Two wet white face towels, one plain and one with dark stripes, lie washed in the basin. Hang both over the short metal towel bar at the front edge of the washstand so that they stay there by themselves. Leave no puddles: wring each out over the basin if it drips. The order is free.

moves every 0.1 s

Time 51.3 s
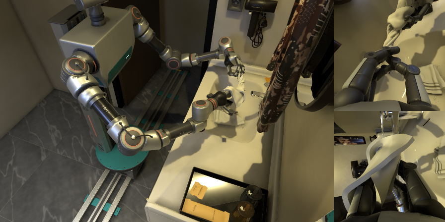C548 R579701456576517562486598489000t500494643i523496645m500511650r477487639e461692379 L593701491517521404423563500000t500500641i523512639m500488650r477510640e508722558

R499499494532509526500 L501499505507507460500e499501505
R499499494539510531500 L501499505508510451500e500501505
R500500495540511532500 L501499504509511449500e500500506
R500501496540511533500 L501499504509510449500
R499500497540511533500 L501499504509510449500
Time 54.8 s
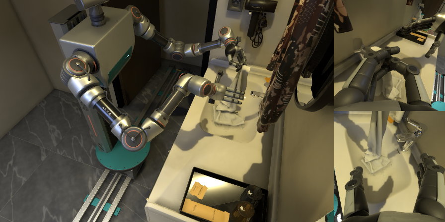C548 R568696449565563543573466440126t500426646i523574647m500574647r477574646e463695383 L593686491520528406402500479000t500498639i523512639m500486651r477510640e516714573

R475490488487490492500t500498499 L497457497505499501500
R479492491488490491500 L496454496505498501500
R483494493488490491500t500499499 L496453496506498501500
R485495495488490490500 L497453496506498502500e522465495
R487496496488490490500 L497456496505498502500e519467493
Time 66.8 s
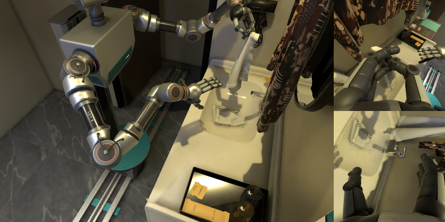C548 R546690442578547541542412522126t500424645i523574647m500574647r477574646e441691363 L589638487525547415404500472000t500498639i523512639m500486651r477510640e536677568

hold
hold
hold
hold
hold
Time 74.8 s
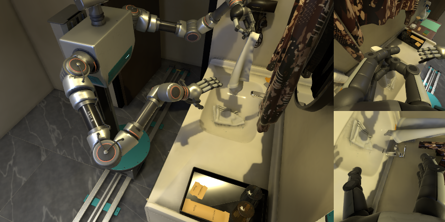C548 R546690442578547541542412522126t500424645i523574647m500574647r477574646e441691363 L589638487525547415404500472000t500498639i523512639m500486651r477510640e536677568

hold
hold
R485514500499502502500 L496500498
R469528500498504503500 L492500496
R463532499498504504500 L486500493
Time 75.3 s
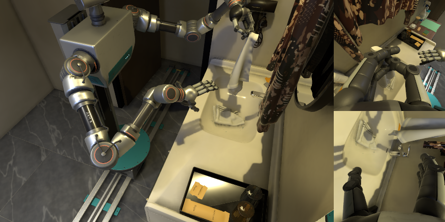C548 R539696442578550538544413522126t500424645i523574647m500574647r477574646e436694363 L588638487525547415404500471000t500498639i523512639m500486651r477510640e536678568

R464532499498504504500 L483501490499500500500
R465533500498505504500e474513498 L480502488
R465533500498505505500e474512499 L476502486499500500500
R465533500498504505500 L470501483498500499500e496513492
R464533500498504505500 L466502481498499499500e496514490
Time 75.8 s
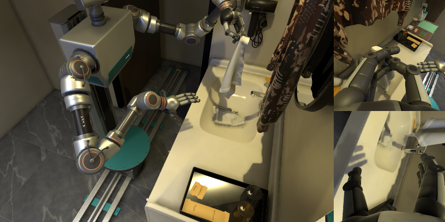C548 R521712442577556531552417521126t500424645i523574647m500574647r477574646e421702362 L577639480526545415404500471000t500498639i523512639m500486651r477510640e534683565

R465533500499505504500 L462502479498499500500
R467534500499505504500e474506500 L459503477498500500500
R470536501499504503500e475504500 L458503476498500499500
R474538501499504501500e472510505 L458503476497500499500
R478542502500504499500e470515510 L457503476
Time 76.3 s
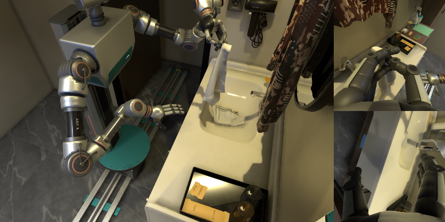C548 R502734442576562522559421517126t500424645i523574647m500574647r477574646e405708364 L553641467529540413405501469000t500498639i523512639m500486651r477510640e532689559

R482544503500503497500 L457503476498500500500
R486546503501503496500 L461502478497500499500
R488547503501503495500 L465502481e496504480
R489548504501503495500 L470502483499500500500
R490544504501503495500e478516520 L474502485499500500500
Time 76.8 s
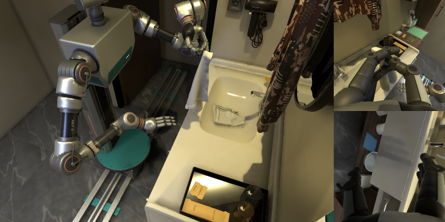C548 R494759443581555518554417513126t500424645i523574647m500574647r477574646e389717373 L532642455529537412405500468000t500498639i523512639m500486651r477510640e530691548

R493527503 L478501488498500499500
R497509501 L482501490
L487501493
L491501495
L495500498
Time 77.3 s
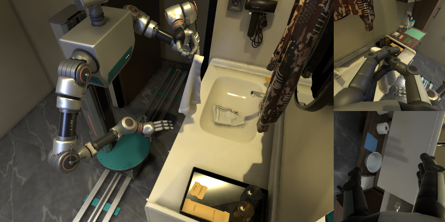C548 R492766444583553517552415511126t500424645i523574647m500574647r477574646e386720376 L524643450530535411405500468000t500498639i523512639m500486651r477510640e529691543

hold
R500500500
hold
hold
hold
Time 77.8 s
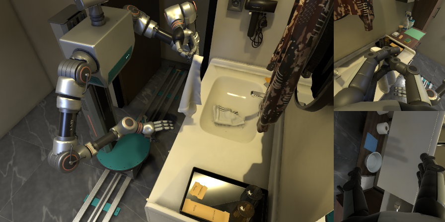C548 R493766444583553517552415511126t500424645i523574647m500574647r477574646e386720376 L523643450530535411405500468000t500498639i523512639m500486651r477510640e529691543

hold
hold
B500500495
B500500483
B500500468
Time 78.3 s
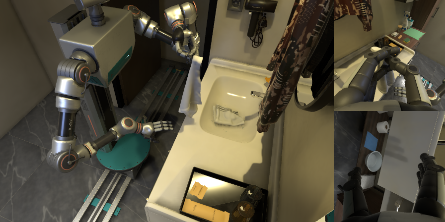C548 R491766442583553515552415510126t500424645i523574647m500574647r477574646e383720376 L522643448528535410404500471000t500498639i523512639m500486651r477510640e530691540

B500500454
B500500443
B500500436
R500500500 B500500431
B500500428
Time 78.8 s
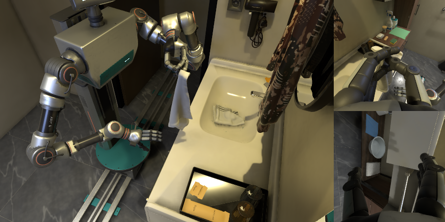C548 R475766425585553497553415498126t500424645i523574647m500574647r477574646e355720385 L506643424507535407400500492000t500498639i523512639m500486651r477510640e534691512

L499500500499500500500 B500500429
B500500434
B500500441
L501499501 B500500451
B500500463
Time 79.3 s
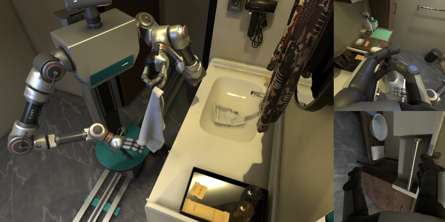C548 R454766411581553477551415486126t500424645i523574647m500574647r477574646e328720401 L483643402485534407401500516000t500498639i523512639m500486651r477510640e532691482

B500500477
B500500490
hold
hold
hold
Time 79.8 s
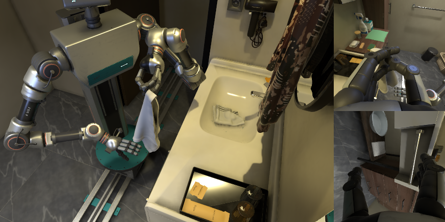C548 R450766410580553473551415484126t500424645i523574647m500574647r477574646e323720404 L479643400481534408402500520000t500498639i523512639m500486651r477510640e531691477

hold
hold
hold
hold
hold
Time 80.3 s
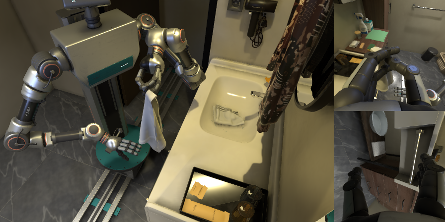C548 R450766410580553473551415484126t500424645i523574647m500574647r477574646e323720404 L479643399481534408402500520000t500498639i523512639m500486651r477510640e531691477

hold
hold
hold
hold
hold
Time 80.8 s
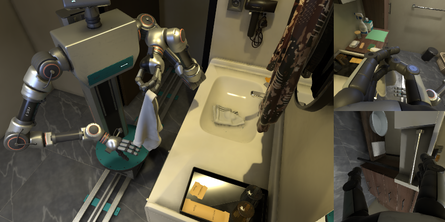C548 R450766410580553473551415484126t500424645i523574647m500574647r477574646e323720404 L479643399481534408402500521000t500498639i523512639m500486651r477510640e531691477

hold
hold
hold
hold
hold
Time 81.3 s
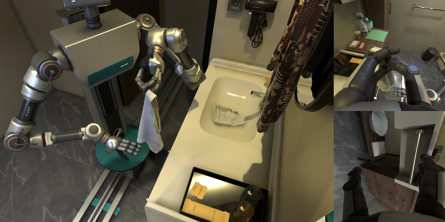C548 R450766410580553473551415484126t500424645i523574647m500574647r477574646e323720404 L479643399481534408402500521000t500498639i523512639m500486651r477510640e531691477

hold
hold
hold
hold
hold
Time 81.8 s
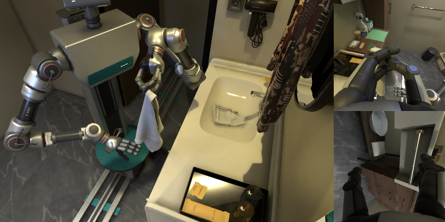C548 R450766410580553473551415484126t500424645i523574647m500574647r477574646e323720404 L479643399481534408402500521000t500498639i523512639m500486651r477510640e531691477

hold
hold
hold
hold
hold
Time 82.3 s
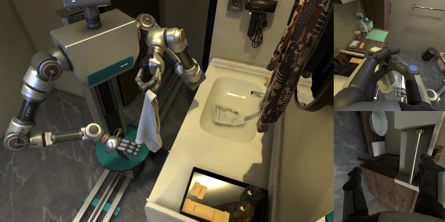C548 R450766410580553473551415484126t500424645i523574647m500574647r477574646e323720404 L479643399481534408402500521000t500498639i523512639m500486651r477510640e531691477

hold
hold
hold
hold
hold
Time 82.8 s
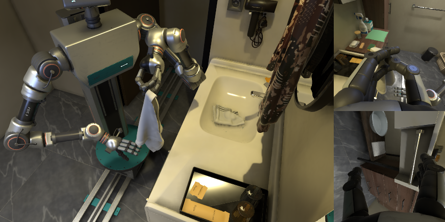C548 R450766410580553473551415484126t500424645i523574647m500574647r477574646e323720404 L479643399481534408402500521000t500498639i523512639m500486651r477510640e531691477

hold
hold
hold
hold
hold
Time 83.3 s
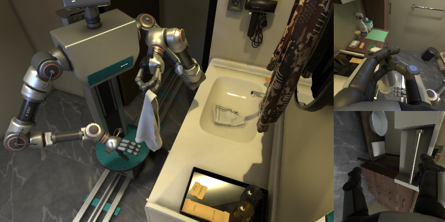C548 R450766410580553473551415484126t500424645i523574647m500574647r477574646e323720404 L479643399481534408402500521000t500498639i523512639m500486651r477510640e531691477

hold
hold
hold
hold
hold
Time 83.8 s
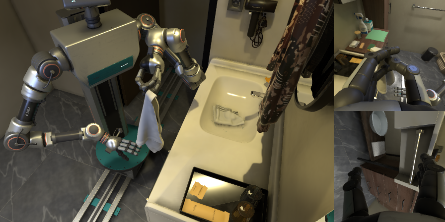C548 R450766410580553473551415484126t500424645i523574647m500574647r477574646e323720404 L479643399481534408402500521000t500498639i523512639m500486651r477510640e531691477

hold
hold
hold
hold
hold
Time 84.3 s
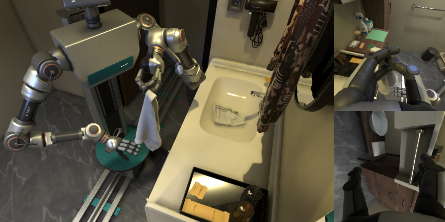C548 R450766410580553473551415484126t500424645i523574647m500574647r477574646e323720404 L479643399481534408402500521000t500498639i523512639m500486651r477510640e531691477

hold
hold
hold
hold
hold
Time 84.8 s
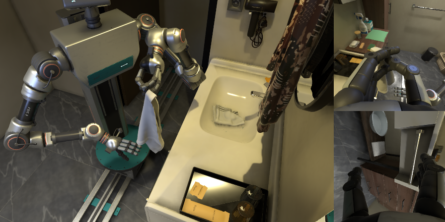C548 R450766410580553473551415484126t500424645i523574647m500574647r477574646e323720404 L479643399481534408402500521000t500498639i523512639m500486651r477510640e531691477

hold
hold
hold
hold
hold
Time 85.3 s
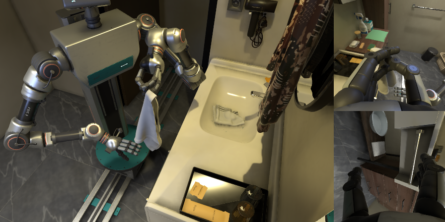C548 R450766410580553473551415484126t500424645i523574647m500574647r477574646e323720404 L479643399481534408402500521000t500498639i523512639m500486651r477510640e531691477

hold
hold
hold
hold
hold
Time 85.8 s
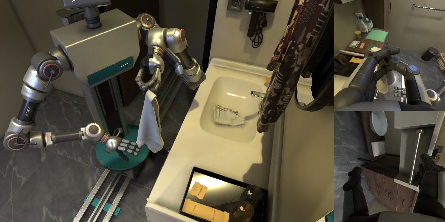C548 R450766410580553473551415484126t500424645i523574647m500574647r477574646e323720404 L479643399481534408402500521000t500498639i523512639m500486651r477510640e531691477

hold
hold
hold
hold
hold
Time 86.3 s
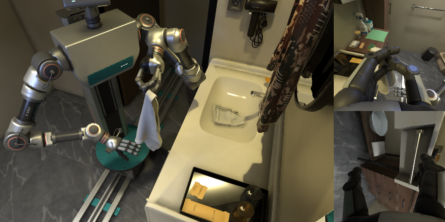C548 R450766410580553473551415484126t500424645i523574647m500574647r477574646e323720404 L479643399481534408402500521000t500498639i523512639m500486651r477510640e531691477

hold
hold
hold
hold
hold
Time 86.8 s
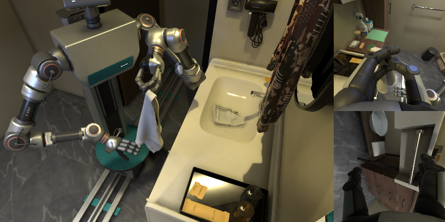C548 R450766410580553473551415484126t500424645i523574647m500574647r477574646e323720404 L479643399481534408402500521000t500498639i523512639m500486651r477510640e531691477

hold
hold
hold
hold
hold
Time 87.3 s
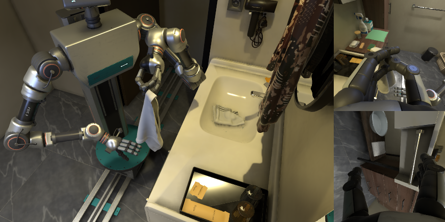C548 R450766410580553473551415484126t500424645i523574647m500574647r477574646e323720404 L479643399481534408402500521000t500498639i523512639m500486651r477510640e531691477

hold
hold
hold
hold
hold
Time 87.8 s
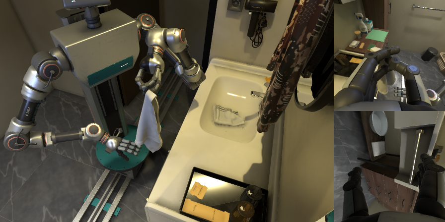C548 R450766410580553473551415484126t500424645i523574647m500574647r477574646e323720404 L479643399481534408402500521000t500498639i523512639m500486651r477510640e531691477

hold
hold
hold
hold
hold
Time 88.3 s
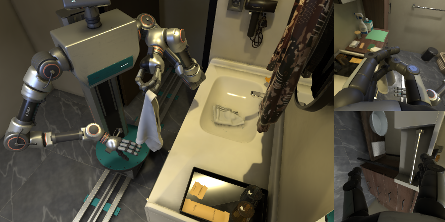C548 R450766410580553473551415484126t500424645i523574647m500574647r477574646e323720404 L479643399481534408402500521000t500498639i523512639m500486651r477510640e531691477

hold
hold
hold
hold
hold
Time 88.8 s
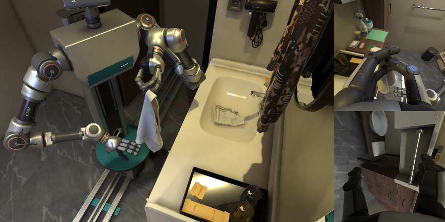C548 R450766410580553473551415484126t500424645i523574647m500574647r477574646e323720404 L479643399481534408402500521000t500498639i523512639m500486651r477510640e531691477

hold
hold
hold
hold
hold
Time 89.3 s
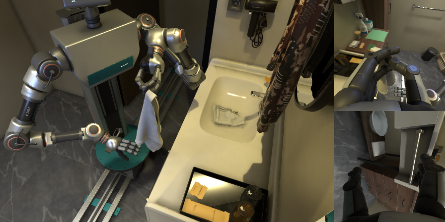C548 R450766410580553473551415484126t500424645i523574647m500574647r477574646e323720404 L479643399481534408402500521000t500498639i523512639m500486651r477510640e531691477

hold
hold
hold
hold
hold
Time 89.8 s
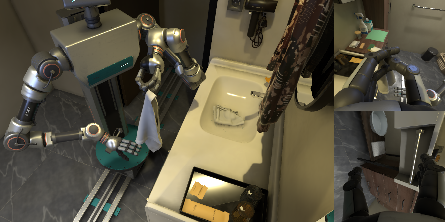C548 R450766410580553473551415484126t500424645i523574647m500574647r477574646e323720404 L479643399481534408402500521000t500498639i523512639m500486651r477510640e531691477

hold
hold
hold
hold
hold
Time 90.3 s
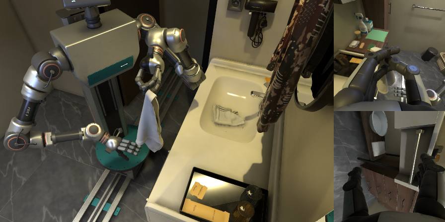C548 R450766410580553473551415484126t500424645i523574647m500574647r477574646e323720404 L479643399481534408402500521000t500498639i523512639m500486651r477510640e531691477

hold
hold
hold
hold
hold
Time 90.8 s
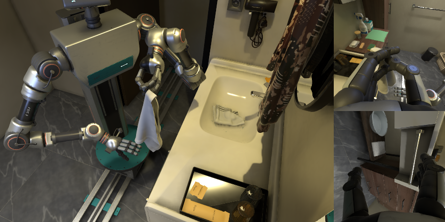C548 R450766410580553473551415484126t500424645i523574647m500574647r477574646e323720404 L479643399481534408402500521000t500498639i523512639m500486651r477510640e531691477

hold
R497500502 L500507501
R495501503 L500515501500501500500
R494501504500499500500 L500522501
R494501504 L501530502500502500500
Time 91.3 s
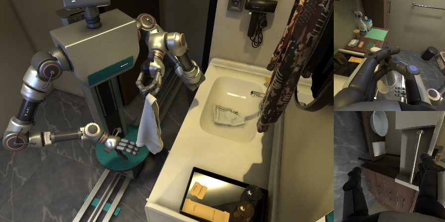C548 R448766410580553473551415484126t500424645i523574647m500574647r477574646e322719405 L479647400480534408402500521000t500498639i523512639m500486651r477510640e531696480

R494501503 L501539502500502500500e496534527
R495501503500499499500 L501545502500503500500e493537531
R497500502 L501547503500503500500e494535535
L502547503500502500500e494532537
L503546501500502500500e493527537
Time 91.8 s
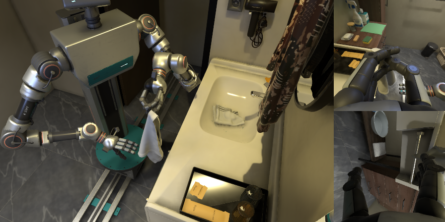C548 R446767412581553475550415484126t500424645i523574647m500574647r477574646e320718406 L479670401476534409403500525000t500498639i523512639m500486651r477510640e528715498

L505544500500502500500e494523535
L507541500500502500500e495518532
L509537498
L513532496
L516527495
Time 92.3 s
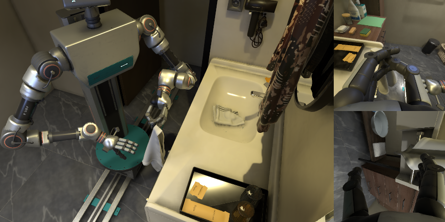C548 R446767412581553475550415484126t500424645i523574647m500574647r477574646e320718406 L484694400474534410404500528000t500498639i523512639m500486651r477510640e526724514

L518520493
L520515492
L519510492
L517506493
L514503495
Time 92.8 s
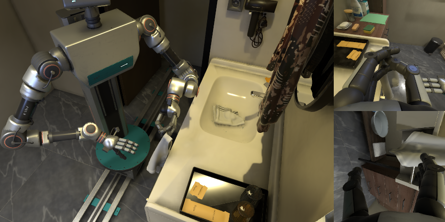C548 R446767412581553475550415484126t500424645i523574647m500574647r477574646e320718406 L494702396473534410404500528000t500498639i523512639m500486651r477510640e528723519

L510501497
hold
L501500499
hold
hold
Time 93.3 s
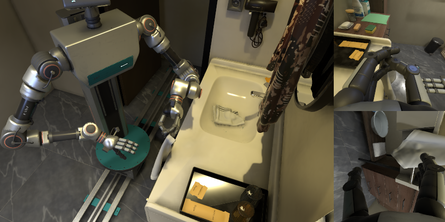C548 R446767412581553475550415484126t500424645i523574647m500574647r477574646e320718406 L497703395474534410404500528000t500498639i523512639m500486651r477510640e529722519

hold
hold
hold
hold
hold
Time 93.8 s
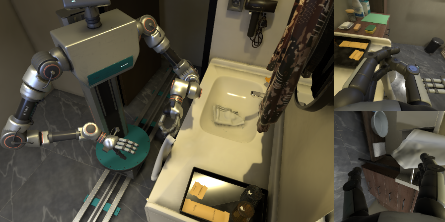C548 R446767412581553475550415484126t500424645i523574647m500574647r477574646e320718406 L497703395474534410404500528000t500498639i523512639m500486651r477510640e529722519

hold
hold
hold
hold
hold
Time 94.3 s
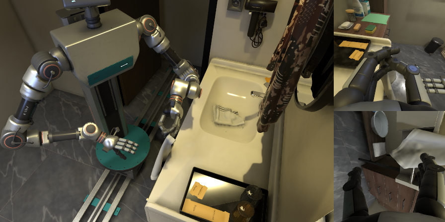C548 R446767412581553475550415484126t500424645i523574647m500574647r477574646e320718406 L497703395474534410404500528000t500498639i523512639m500486651r477510640e529722519

hold
hold
hold
hold
hold
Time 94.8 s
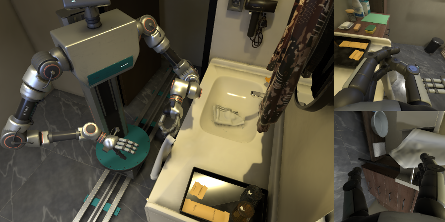C548 R446767412581553475550415484126t500424645i523574647m500574647r477574646e320718406 L497702395474534410404500528000t500498639i523512639m500486651r477510640e529722519

hold
hold
hold
hold
hold
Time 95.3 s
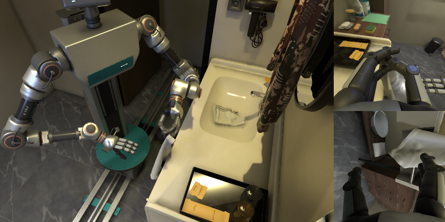C548 R446767412581553475550415484126t500424645i523574647m500574647r477574646e320718406 L497702395474534410404500528000t500498639i523512639m500486651r477510640e529722519

hold
hold
hold
hold
hold
